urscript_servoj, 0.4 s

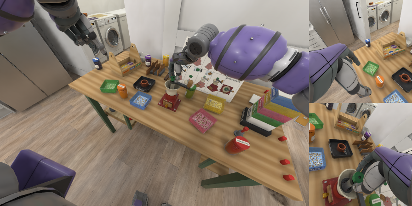R joints 109 16 -87 81 69 -60 33, 582 69 190, 0 0 -100, 81 59 0, 30, tips 15 23 125, 24 69 126, 6 69 126, -10 40 65. L joints 132 73 -81 129 70 -114 119, 428 329 357, 32 -12 -94, -36 -93 -1, 44, tips 15 -6 124, 15 -87 125, 6 -43 74, -10 -40 66. Torso joints 474. Base. Head 18 49. Camera 138 24 500, 62 21 -76, 31 -95 0
servoj([1.8996, 0.2811, -1.5197, 1.4083, 1.2018, -1.0521, 0.5762]) # right
rq_move(175) # right
set_thumb([0.015, 0.023, 0.125]) # right
set_index([0.024, 0.069, 0.126]) # right
set_middle([0.006, 0.069, 0.126]) # right
set_ring([-0.010, 0.040, 0.065]) # right
servoj([2.3028, 1.2659, -1.4084, 2.2469, 1.2229, -1.9875, 2.0846]) # left
rq_move(138) # left
set_thumb([0.015, -0.006, 0.124]) # left
set_index([0.015, -0.087, 0.125]) # left
set_middle([0.006, -0.043, 0.074]) # left
set_ring([-0.010, -0.040, 0.066]) # left
set_torso([0.474])
set_base([0.000, 0.000, 0.0000])
set_head([0.3204, 0.8614])

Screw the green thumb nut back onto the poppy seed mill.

servoj([1.8997, 0.2821, -1.5196, 1.4103, 1.2009, -1.0521, 0.5775]) # right
rq_move(231) # right
set_thumb([0.018, 0.055, 0.114]) # right
set_index([0.021, 0.048, 0.120]) # right
set_middle([0.005, 0.049, 0.119]) # right
set_ring([-0.010, 0.040, 0.062]) # right
rq_move(137) # left
set_ring([-0.010, -0.041, 0.066]) # left
set_base([0.000, 0.000, 0.0006])
